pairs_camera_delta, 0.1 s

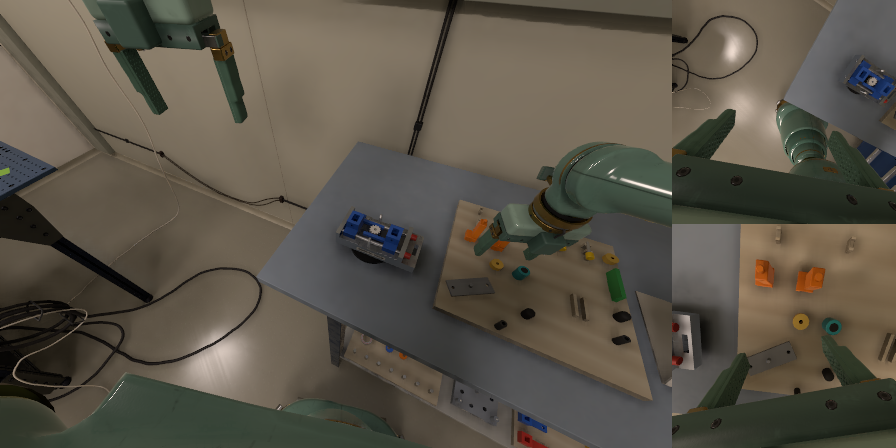R 332 53 477, 1 54 84, 99 8 -6, 86. L -186 -156 324, 0 62 78, 98 15 -12, 110. Base. Camera 514, 0 -62 -78

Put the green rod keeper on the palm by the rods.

R: position x=+55 y=+4 z=-5 rotation rx=+1.7 ry=+14.2 rz=+16.7 | L: position x=+0 y=+0 z=+0 rotation rx=+0.0 ry=+0.0 rz=+0.0 | base forward=+0 left=+0 turn_left=+0.0
